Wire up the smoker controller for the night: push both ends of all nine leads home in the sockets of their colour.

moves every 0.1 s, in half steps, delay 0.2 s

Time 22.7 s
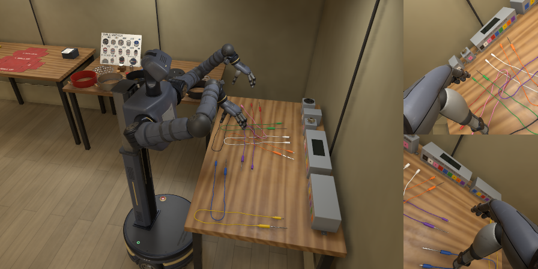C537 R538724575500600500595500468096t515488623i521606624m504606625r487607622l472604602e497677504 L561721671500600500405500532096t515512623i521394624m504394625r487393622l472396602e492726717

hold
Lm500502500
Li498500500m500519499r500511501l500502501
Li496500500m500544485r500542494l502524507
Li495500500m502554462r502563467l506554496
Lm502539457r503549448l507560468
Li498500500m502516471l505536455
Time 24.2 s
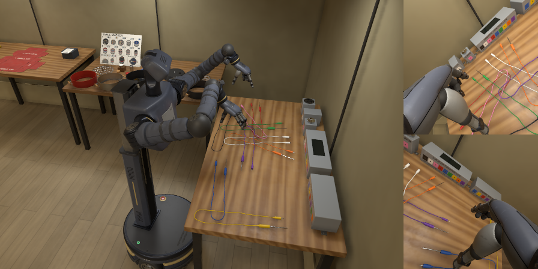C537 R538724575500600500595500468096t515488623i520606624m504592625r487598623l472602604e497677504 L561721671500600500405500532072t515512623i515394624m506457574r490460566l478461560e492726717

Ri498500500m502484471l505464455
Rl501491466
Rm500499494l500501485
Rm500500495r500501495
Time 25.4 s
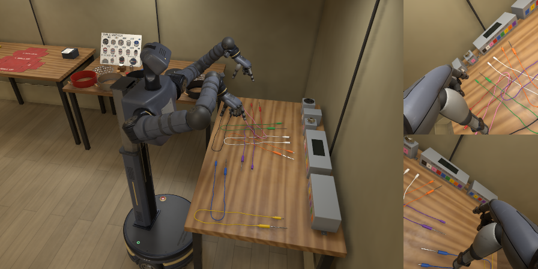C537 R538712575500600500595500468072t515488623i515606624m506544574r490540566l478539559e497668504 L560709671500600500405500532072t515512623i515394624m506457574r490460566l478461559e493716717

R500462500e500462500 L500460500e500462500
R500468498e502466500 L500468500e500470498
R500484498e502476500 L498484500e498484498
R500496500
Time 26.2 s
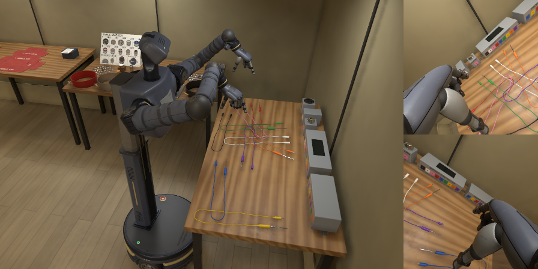C537 R538703575500600500595500468072t515488623i515606624m506544574r490540566l478539559e497656504 L560700671500600500405500532072t515512623i515394624m506457574r490460566l478461559e492705717

L502508498500498500500
L509534491496490502500
R500500500 L518574482490480505500
L525612470486472503500e488572483
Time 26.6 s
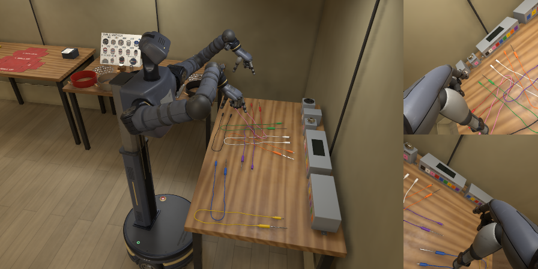C537 R538703575500600500595500468072t515488623i515606624m506544574r490540566l478539559e497656504 L561701670500600499405500530072t515512623i515394624m506457574r490460566l478461559e492705717

L522638452482466504500e482592476
L510646435478466502500
L495636422474468498500
L482612417474474496500
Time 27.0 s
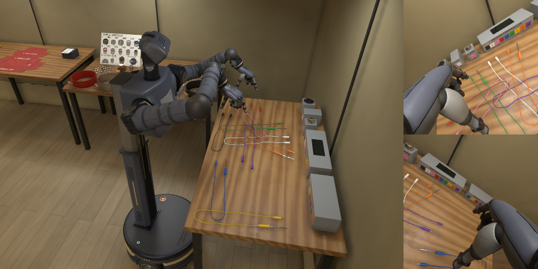C537 R538703575500600500595500468072t515488623i515606624m506544574r490540566l478539559e497656504 L566727662498599487400499508072t515512623i515394624m506457574r490460566l478461559e490719714

L477582424476480496500e465566467
L481552444482488498500e474544476
L489526469490494499500e485522485
hold
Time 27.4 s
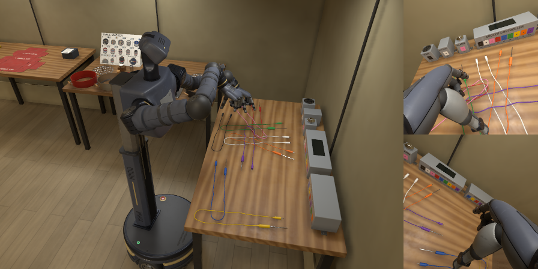C537 R538703575500600500595500468072t515488623i515606624m506544574r490540566l478539559e497656504 L562750644503595469400500490072t515512623i515394624m506457574r490460566l478461559e482737706

hold
hold
hold
hold
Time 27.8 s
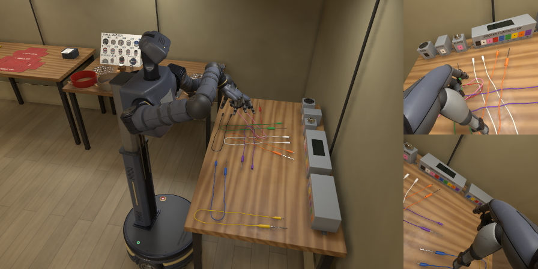C537 R538703575500600500595500468072t515488623i515606624m506544574r490540566l478539559e497655504 L561752642504594466401500488072t515512623i515394624m506457574r490460566l478461559e479740704

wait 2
R498500502502498500500
R498502504504496502500e503516494
R496504504508496503500e507526489
R497506506510494503500e506530483 L500500498
R497504506513492505500e506534483
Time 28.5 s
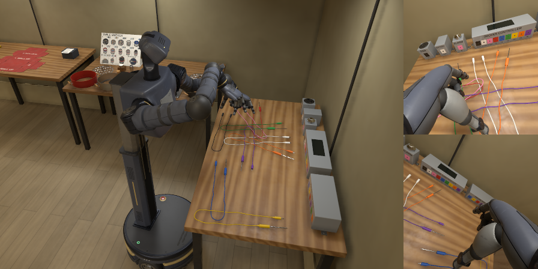C537 R538703576500600502595501470072t515488623i515606624m506544574r490540566l478539559e497657503 L561752642504594466401500489072t515512623i515394624m506457574r490460566l478461559e480740704

R497504506514492505500e508546481
R497504506518490504500e508556479
R497506506520490504500e506562475
R498504502522492504500e504568476
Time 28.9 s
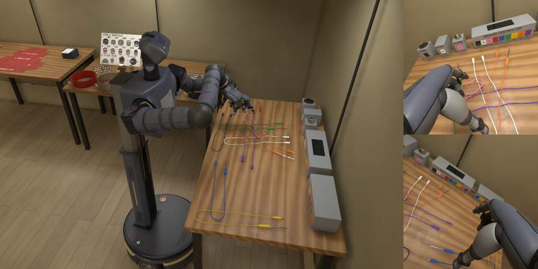C537 R537704578496599511597507475072t515488623i515606624m506544574r490540566l478539559e499665499 L561752642504594466401500489072t515512623i515394624m506457574r490460566l478461559e480740704

R502504496524492504500e500574474
R503504490524492504500e496580474
R504504484526494502500e489586473 Le500500500
R508506475528496499500e481590472
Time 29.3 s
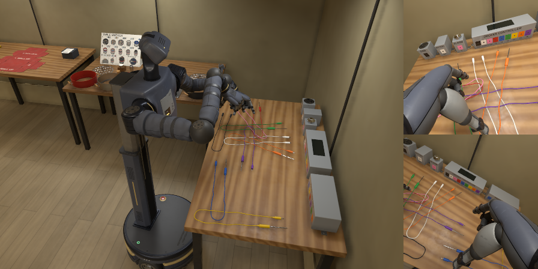C537 R536705579492596527598513484072t515488623i515606624m506544574r490540566l478539559e500680494 L561752642504594466401500489072t515512623i515394624m506457574r490460566l478461559e480740704

R511508467528500499500e476594474
R512512457526504498500e468598475
R513516447526506498500e457598474
R514522438524508498500e450596477
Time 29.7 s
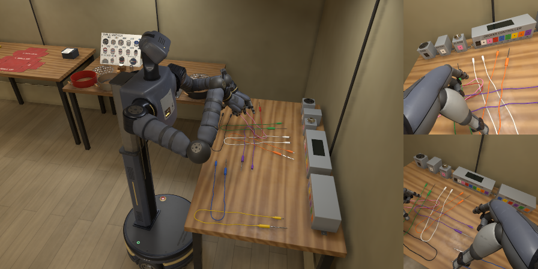C537 R538705574491588546598516490072t515488623i515606624m506544574r490540566l478539559e496700488 L561752642504594466401500489072t515512623i515394624m506457574r490460566l478461559e480740704

R513530428522512496500e442592481
R509536419518516496500e432590480
R504542411514518497500e426584485
R499546408510520495500e420576487
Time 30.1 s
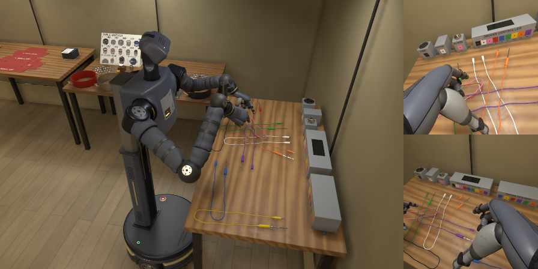C537 R541710561496578562598515486072t515488623i515606624m506544574r490540566l478539559e485721483 L561752642504594466401500489072t515512623i515394624m506457574r490460566l478461559e480740704

R493552402506522495500e415568488
R487558399502524498500e411560490
R479560400500524500500e409552492
R471558400496524500500e409542494
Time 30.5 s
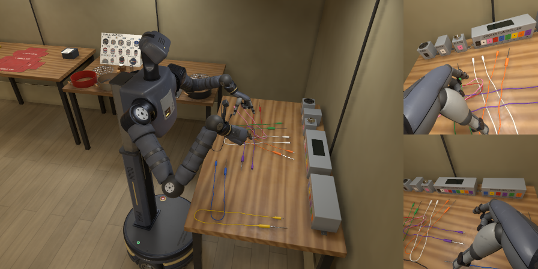C537 R542720541509573568595514473072t515488623i515606624m506544574r490540566l478539559e467738480 L561752642504594466401500489072t515512623i515394624m506457574r490460566l478461559e480740704

R465558401490522501500e409532496
R459554403486522503500e411524496
R453550410486520503500e413516496
R450546416484518503500e417510496
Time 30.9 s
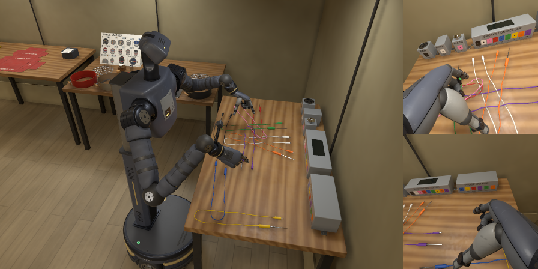C537 R536733518521575563589512456072t515488623i515606624m506544574r490540566l478539559e446748478 L561752641504594466401500489072t515512623i515394624m506457574r490460566l478461559e480740704

R448540420482516506500e423504497
R449534426482514506500e430498498
R450528434480512506500e436492498
R452524442481510508500e444490497
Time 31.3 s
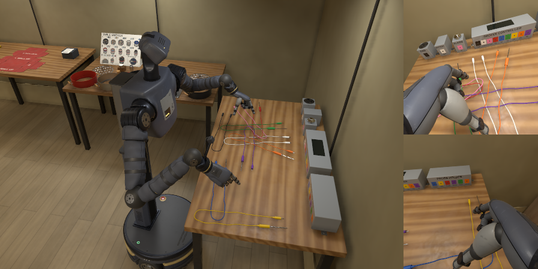C537 R525744498527582550581509442072t515488623i515606624m506544574r490540566l478539559e427751478 L561752641504594466401500489072t515512623i515394624m506457574r490460566l478461559e480740704

R455518450483508508500
R460514456484508505500
R466510461486506505500
R471506471488504505500
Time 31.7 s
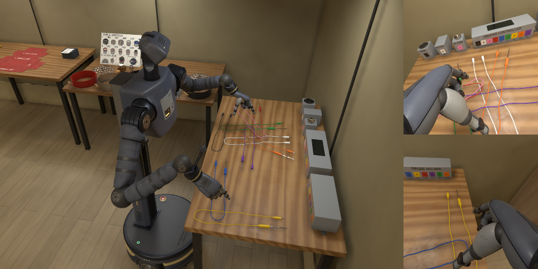C537 R514749484526589536576504435072t515488623i515606624m506544574r490540566l478539559e414749478 L561752642504594466401500489072t515512623i515394624m506457574r490460566l478461559e480740704

R478504478490504505500
R484504483492502503500
R489502489
R493502495498500502500
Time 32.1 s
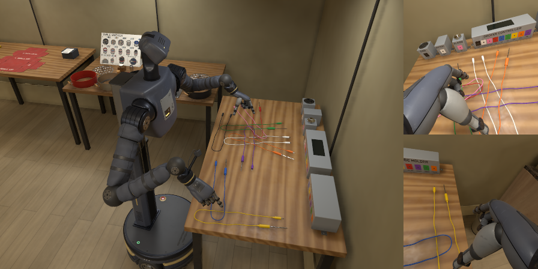C537 R507751477524593527573501432072t515488623i515606624m506544574r490540566l478539559e407746478 L561752641504594466401500489072t515512623i515394624m506457574r490460566l478461559e480740704

hold
hold
hold
R500496500 L500496500
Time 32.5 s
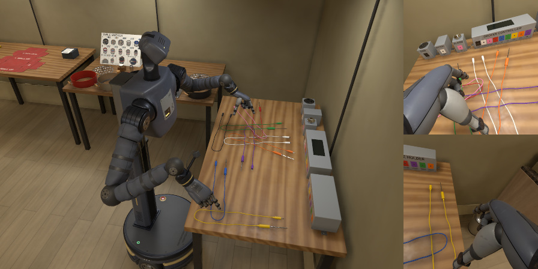C537 R506752475523594525573500431072t515488623i515606624m506544574r490540566l478539559e406746478 L561752641504594466401500489072t515512623i515394624m506457574r490460566l478461559e480740704

R500486500e500486498 L500486500e500488500
R500472500e498470500 L500472500e498472500
R500460500e498460500 L500460500e498460500
R500452500e502456498 L498452500e502456502
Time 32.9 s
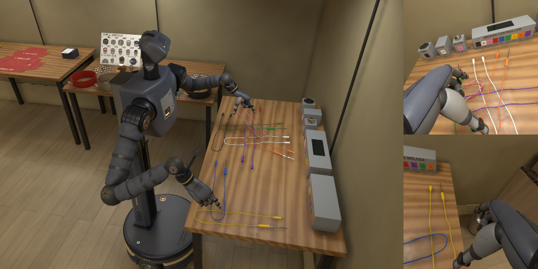C537 R506749475523594525573500431072t515488623i515606624m506544574r490540566l478539559e406745477 L561749641504594466401500489072t515512623i515394624m506457574r490460566l478461559e480739704

R500448500e504454496 L498450500e504454502
R500452500e502456498 L500454500e502456502
R500456500e500458498 L500456500e502458502
R500462500e498462500 L500462500e498462500
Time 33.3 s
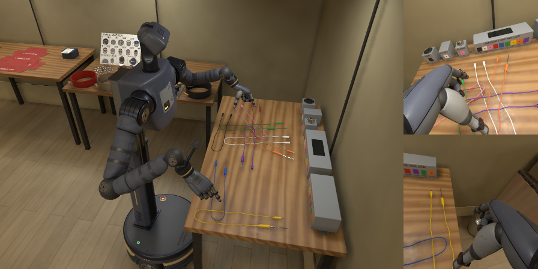C537 R506738475523594525573500431072t515488623i515606624m506544574r490540566l478539559e406735477 L561739642504594466401500489072t515512623i515394624m506457574r490460566l478461559e480729704

R500462500e498462502 L500462500e498462500
R500460500e500460500 L500460500e500460500
R500460500e500460500 L500460500e500460500
R500462500e498460502 L500462500e498460500
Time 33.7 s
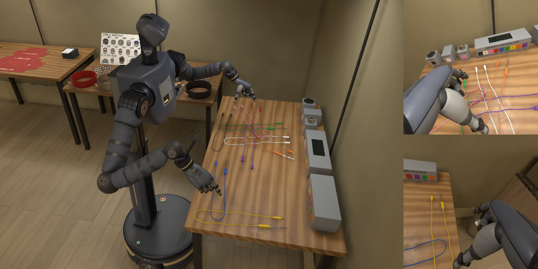C537 R506729475523594525573500431072t515488623i515606624m506544574r490540566l478539559e406726477 L561730641504594466401500489072t515512623i515394624m506457574r490460566l478461559e481720705

R500470500e495462507 L500470500e494462499
R500484500e495476507 L500482500e492476499
Re496492502
L500500500
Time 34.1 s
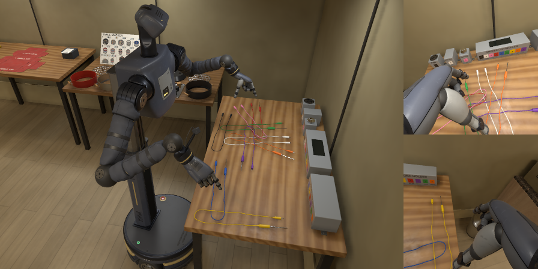C537 R506722475523594525573500431072t515488623i515606624m506544574r490540566l478539559e406717477 L561722642504594466401500489072t515512623i515394624m506457574r490460566l478461559e480711704

hold
hold
hold
B503500501
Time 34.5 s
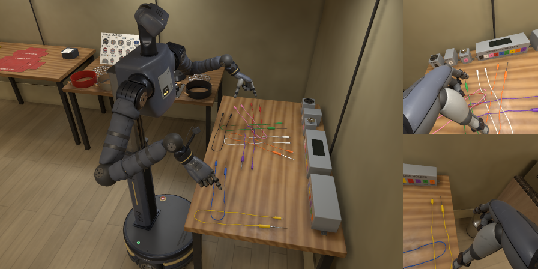C537 R506722475523594525573500431072t515488623i515606624m506544574r490540566l478539559e406716477 L561722641504594466401500489072t515512623i515394624m506457574r490460566l478461559e480710704

B512500505
R502500500 B525500510
B538500514
B548501518
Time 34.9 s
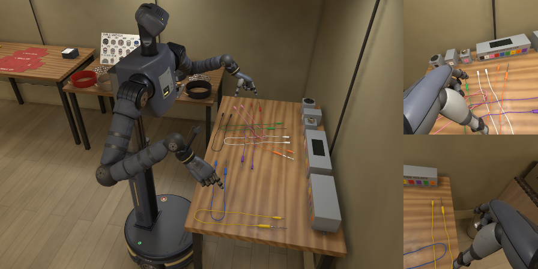C537 R509721475524594525573500432072t515488623i515606624m506544574r490540566l478539559e408716477 L563721642505594466401500488072t515512623i515394624m506457574r490460566l478461559e481710704

B556501522
L504502502 B560501522
R500498502 B561501522
B559501523
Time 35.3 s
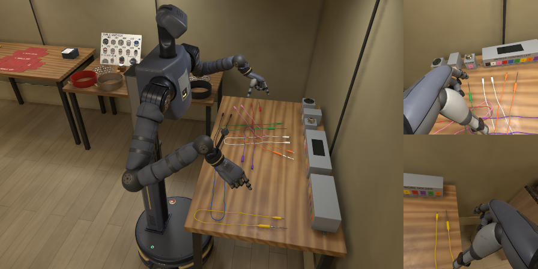C537 R538722473522594526577500436072t515488623i515606624m506544574r490540566l478539559e434716470 L583722643506594467402500482072t515512623i515394624m506457574r490460566l478461559e494710701

B555501521
B547501517
L498498498 B537501513
B525500509
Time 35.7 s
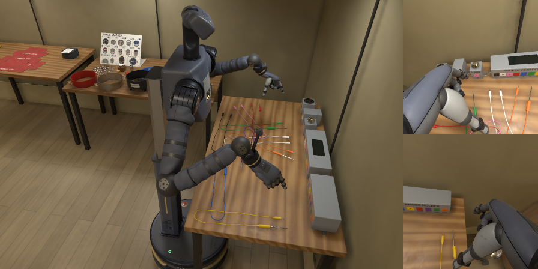C537 R571722473519594528581500442072t515488623i515606624m506544574r490540566l478539559e467716463 L604722646508594467403500475072t515512623i515394624m506457574r490460566l478461559e512710697

R490496501 B512500504
B502500495
B499500479
R494498499 B499500460
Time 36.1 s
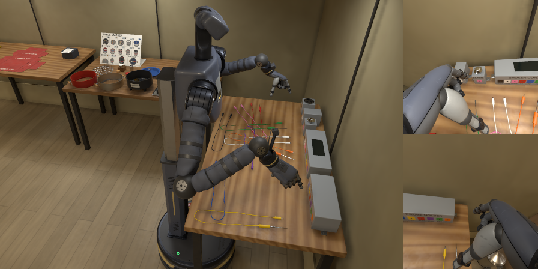C537 R583722474519594528583501444072t515488623i515606624m506544574r490540566l478539559e483716460 L612722647509594467404499473072t515512623i515394624m506457574r490460566l478461559e521710696

R500502496 B500500446
L506502495 B500500439
L504500496 B501500439
B500500445
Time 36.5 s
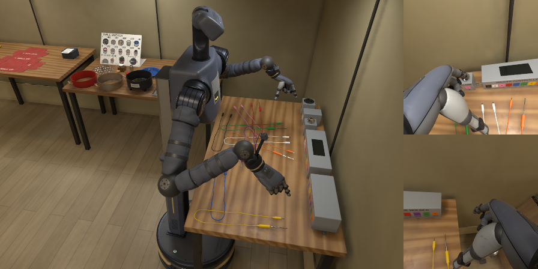C537 R567722463523594525575500433072t515488623i515606624m506544574r490540566l478539559e470716462 L618722630505594466401500486072t515512623i515394624m506457574r490460566l478461559e532710692

B500500456
R498498502 B500500472
L500500504 B500500489
R506500501 L502502504
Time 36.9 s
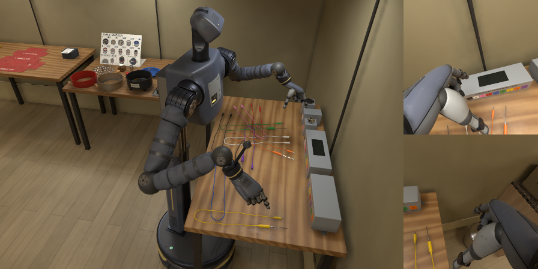C537 R548722451526594522563500423072t515488623i515606624m506544574r490540566l478539559e450716467 L625722609499594466400500502072t515512623i515394624m506457574r490460566l478461559e551710683

hold
hold
L498498500
hold
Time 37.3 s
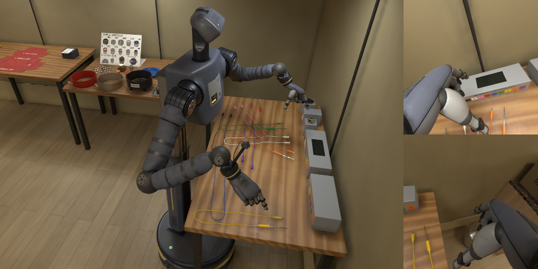C537 R547722451526594521563500422072t515488623i515606624m506544574r490540566l478539559e448716467 L625722608499594466400500502072t515512623i515394624m506457574r490460566l478461559e553710682

hold
hold
L498518500500492500500t500495501i500504501
L496538498500484500500t500488502i500511502
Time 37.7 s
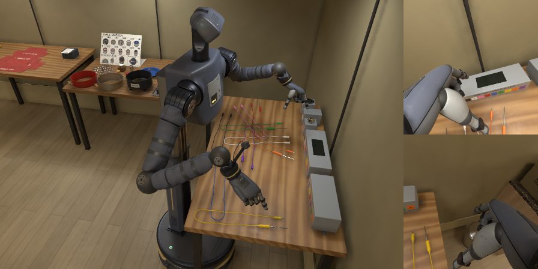C537 R547722451526594522563500422072t515488623i515606624m506544574r490540566l478539559e448716467 L625722608499594466400500502072t515512623i515394624m506457574r490460566l478461559e553710682

L494560497500474500500t500487501i500513501
L494580497500464500500t500489498i500513495
L491598495500454500500t500490492i500511489
L489610495500448500500t500489485i501512483
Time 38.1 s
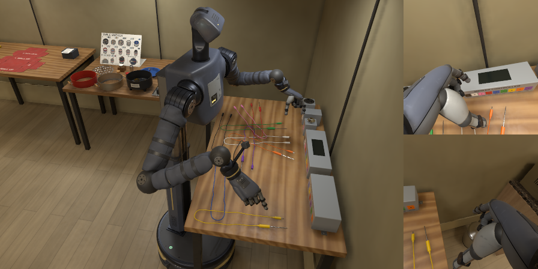C537 R547722451526594521563500422072t515488623i515606624m506544574r490540566l478539559e448716467 L624732608504594466401500487052t515499625i515408625m506457574r490460566l478461559e549715679

L489614493500446500500t501490485i501510488
L489614493502446500500t501489490i501510494e446556419
L489614493502446498500t501488496i501510499e452548416
L491614495502448498500i501505499e460542413
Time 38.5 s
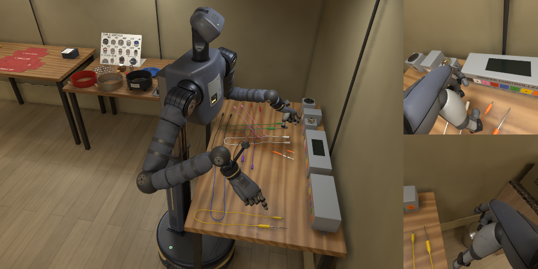C537 R547722451526594521563500422072t515488623i515606624m506544574r490540566l478539559e448716467 L623757607516594470414499450030t516485609i516424608m506457574r490460566l478461559e537729665

L494600497502454500500t501493499i501505500e473532420
L494582497502460500500t500498498i501506498m500500499r500500499e486522433
L496564496500472500500t500504499i500502500m501500500r499500500e494514452
L498544498500482500500t500499500m500500501r500500501e504506480
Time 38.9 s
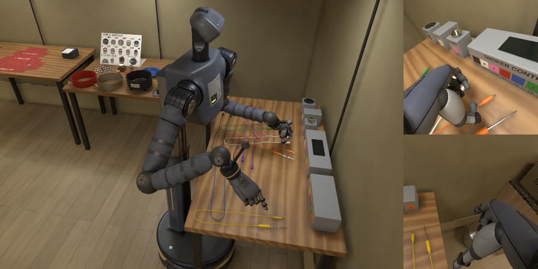C537 R547722451526594521563500422072t515488623i515606624m506544574r490540566l478539559e448716467 L621780606527594479438500422014t517474607i518433608m506457574r490460566l478461559e528738647

L498522502t500496499i500504499m499500500r500500499e508500497
L500506502t501486496i502513494m500500497r500500497l501499498
L500500500t500499500i500502500m500499500r500499500l501500500
Lt500503502i499494503m500500501r500500501
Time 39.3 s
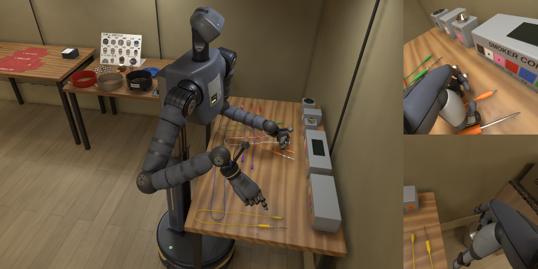C537 R547722451526594521563500422072t515488623i515606624m506544574r490540566l478539559e448716467 L621788606529594482447500415010t517472605i518437606m506457574r490460565l478461559e528740641

L502500498m500500502r500500502
L511504493i499496501
L523512488
L527528485500498500500
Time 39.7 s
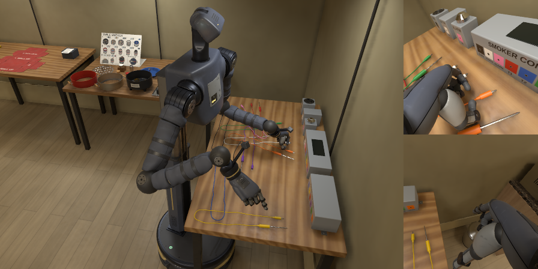C537 R547722451526594522563500422072t515488623i515606624m506544574r490540566l478539559e448716467 L621788605529594482447500415011t517472606i518434608m506457574r490460566l479461559e528740641

L523538486
L513530493e520500496
L504518498e515498511
hold
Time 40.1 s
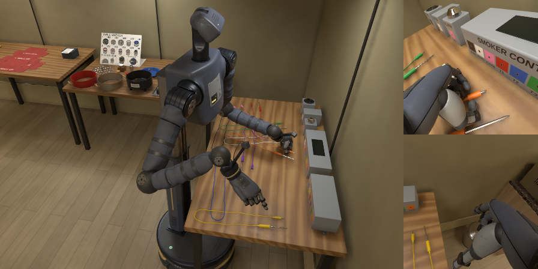C537 R547722451526594522563500422072t515488623i515606624m506544574r490540566l478539559e448716467 L626795602529594482448500415012t517472606i517434608m506457574r490460566l479461559e533741636

L498502502
hold
hold
Lt500496500i501504500
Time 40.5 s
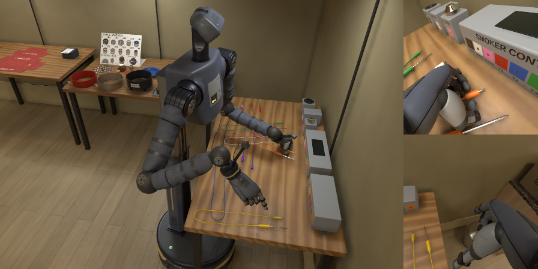C537 R547722451526594521563500422072t515488623i515606624m506544574r490540566l478539559e448716467 L626796602529594482448500415012t518472606i517434608m506457574r490460566l479461559e534741637

Lt500495500i501505500
Li501505500
Li500505500
Li500505500
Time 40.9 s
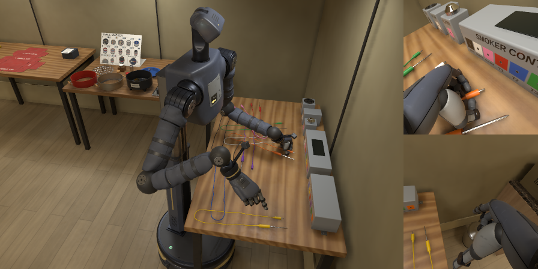C537 R547722451526594522563500422072t515488623i515606624m506544574r490540566l478539559e448716467 L626796602529594482448500415006t518468606i518438608m506457574r490460566l479461559e534741637

Lt500498500i500505500
Lt500497500i501505500
Lt500500499i500501499
Lt501497498i501504497m500500498r500500498l500499499
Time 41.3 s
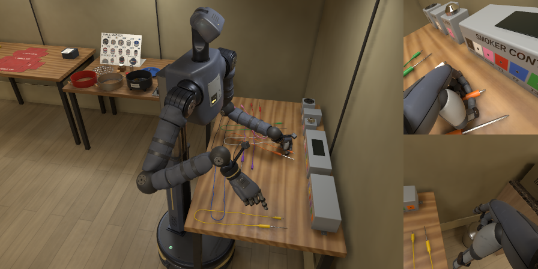C537 R547722451526594522563500422072t515488623i515606624m506544574r490540566l478539559e448716467 L626796602529594482448500415002t518467607i518443608m506457574r490460566l479461559e534741637

Lt501493496i501507495m500500497r500500497l500500497
Lt501495497i501505497m500500497r500500497
Lt500498499i500502499m500500497r500500497l501500497
Lm500500497r500500497
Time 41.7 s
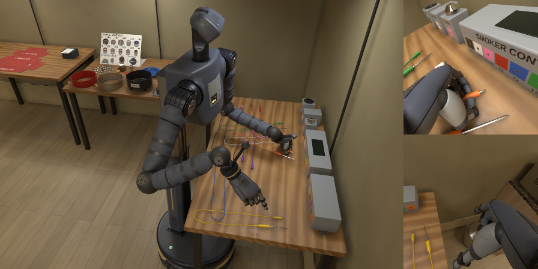C537 R547722451526594522563500422072t515488623i515606624m506544574r490540566l478539559e448716467 L626796602529594482448500415000t518466606i519444607m506456572r490460564l479461557e534741637

Lm500500497r500500497l501499498
Lm500500497r500500497l500499498
hold
L500494500t500499499m500500497r500499498l500499498
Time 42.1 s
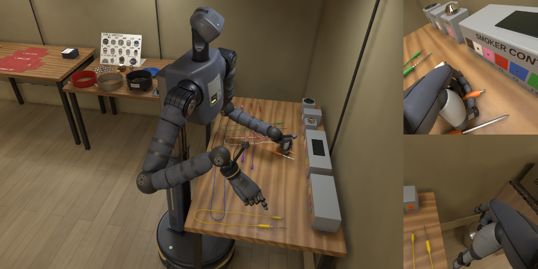C537 R547722451526594522563500422072t515488623i515606624m506544574r490540566l478539559e448716467 L626796602529594482448500415001t518466606i518443608m506456568r490460560l479460555e534741637

L500484498
L498466496496496502500
L495450490492492505500m500499499r499499499
L489434473487486507500e513500493
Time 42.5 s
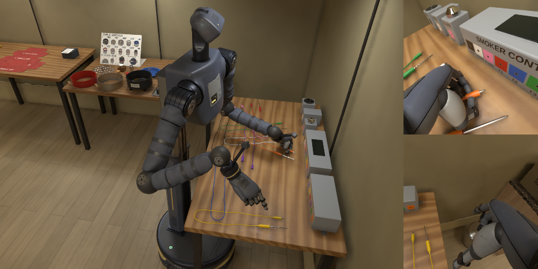C537 R547722451526594522563500422072t515488623i515606624m506544574r490540566l478539559e448716467 L626794602529594482448500414001t518466606i518443608m507456565r490459558l479459552e534741637

L482426453483482510500t500498499i501504498r500499499e527498489
L472440432481480512500r500499499l500499499e534500481
L462462415479478512500t500496498i501505497m500500499e536500475
L457488408477478510500i501506497r500499499e529500469
